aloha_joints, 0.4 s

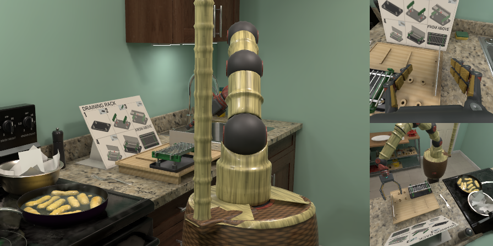R joints 38 36 19 72 65 52 62, 764 -326 163, 67 38 -64, 56 -82 9, 108. Torso joints 276. Base. Camera -945 851 579, 82 -54 -20, -55 -83 0
[0.669, 0.626, 0.339, 1.257, 1.138, 0.908, 1.088, 0.82, 0.276, 0.000, 0.000, 0.000]

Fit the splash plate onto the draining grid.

[0.685, 0.665, 0.370, 1.238, 1.330, 0.861, 1.087, 0.82, 0.276, 0.000, 0.000, 0.000]
